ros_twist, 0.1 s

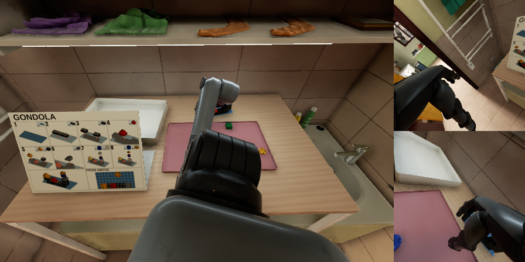R 196 -656 96, 1 -1 -100, 76 -65 1, 55, tips 17 11 124, 27 82 125, 6 82 125, -13 40 67. L 552 86 348, 0 0 -100, -100 0 0, 96, tips 17 13 122, 29 -106 123, 6 -107 125, -18 -107 121. Base. Head -75 45. Camera 72 -79 594, 19 -69 -70, -96 -27 0

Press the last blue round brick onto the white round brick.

right_twist: {linear: {x: 0.023, y: 0.261, z: -0.069}, angular: {x: -0.02, y: 0.01, z: 0.33}}
right_gripper: {position: 0.055}
right_thumb: {thumb_x: 0.000, thumb_y: 0.000, thumb_z: 0.000}
right_index: {index_x: 0.000, index_y: 0.000, index_z: 0.000}
right_middle: {middle_x: 0.000, middle_y: 0.000, middle_z: 0.000}
right_ring: {ring_x: 0.000, ring_y: 0.000, ring_z: 0.000}
left_twist: {linear: {x: 0.000, y: 0.000, z: 0.000}, angular: {x: 0.00, y: 0.00, z: 0.00}}
left_gripper: {position: 0.096}
left_thumb: {thumb_x: 0.000, thumb_y: 0.000, thumb_z: 0.000}
left_index: {index_x: 0.000, index_y: 0.000, index_z: 0.000}
left_middle: {middle_x: 0.000, middle_y: 0.000, middle_z: 0.000}
left_ring: {ring_x: 0.000, ring_y: 0.000, ring_z: 0.000}
cmd_vel: {linear: {x: 0.000, y: 0.000}, angular: {z: 0.00}}
head: {pan: 0.00, tilt: 0.00}
